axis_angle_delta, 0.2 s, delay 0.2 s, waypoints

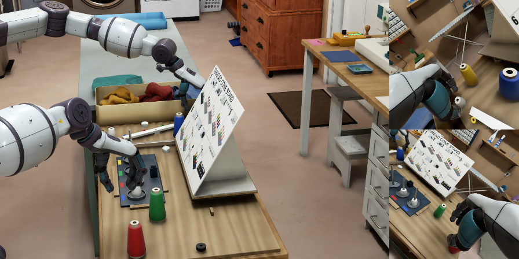R 567 -329 185, 0 0 -100, 98 22 0, 35, tips 21 30 153, 34 85 155, 9 86 155. L 879 418 78, 0 0 -100, -95 30 0, 39, tips 21 -28 153, 33 -88 155, 9 -88 154. Base. Camera 563 -1747 971, 13 90 -41, 99 -15 -2

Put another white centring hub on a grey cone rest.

right position: 0.0 0.1 0.0; rotation: -0.25 0.34 -0.91 0.3; gripper: 3.5; thumb: 0.0 0.0 0.0; index: 0.0 0.0 0.0
left position: 0.2 0.0 -0.8; gripper: 3.9; thumb: 0.0 0.0 0.0; index: 0.0 0.1 0.0; middle: 0.0 0.0 0.0
base: 0.0 0.0 0.0
